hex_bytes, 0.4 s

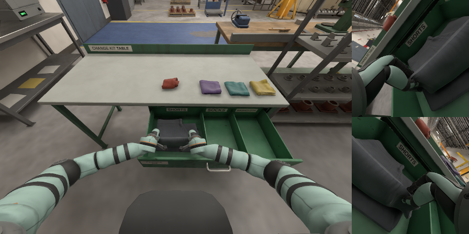R 91 655 342, 1 99 16, 2 -16 99, 3, tips 14 25 105, 18 41 105, 3 40 106. L -111 654 348, 0 99 16, -3 16 -99, 2, tips 13 -24 104, 18 -38 104, 4 -39 105. Base. Head 0 45. Camera 749, 0 79 61, 100 0 0

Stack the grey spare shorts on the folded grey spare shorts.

7F972A9419467F97FEFFF8008008008008008008008008008088DA9476BE8077F6FF1800800800800800800800800800800800800800800
